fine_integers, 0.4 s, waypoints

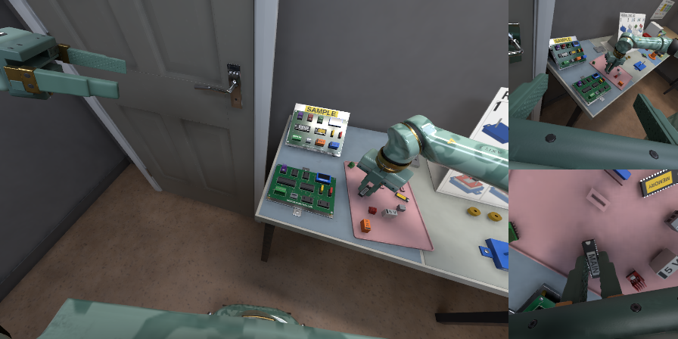R 490 -297 25, 0 0 -100, -72 -70 0, 15. L 418 247 373, 38 -85 -37, -87 -46 16, 110. Base. Camera 152 7 515, 61 6 -79, 10 -100 0
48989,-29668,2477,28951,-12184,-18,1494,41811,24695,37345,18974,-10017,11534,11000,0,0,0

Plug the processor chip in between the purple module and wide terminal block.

49025,-27805,5875,29901,-9577,-68,0,41744,24694,37348,18977,-10011,11556,11000,-2,-5,1
